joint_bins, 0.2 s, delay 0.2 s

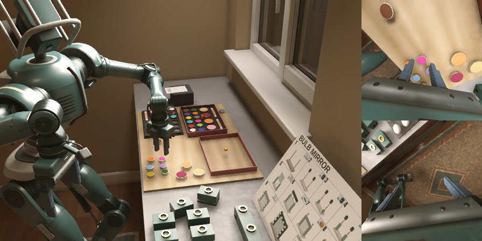R joints 26 100 -6 111 -74 105 -159, 321 -451 319, 0 0 -100, 0 -100 0, 110. L joints 63 43 -81 115 -111 90 -46, 383 151 65, -1 1 -100, 90 -44 -1, 40. Torso joints 372. Base. Camera 754 -1053 878, -20 86 -48, 98 21 -3

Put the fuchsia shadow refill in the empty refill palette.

128 128 128 128 128 128 128 255 127 128 127 127 127 127 128 92 128 128 128 128
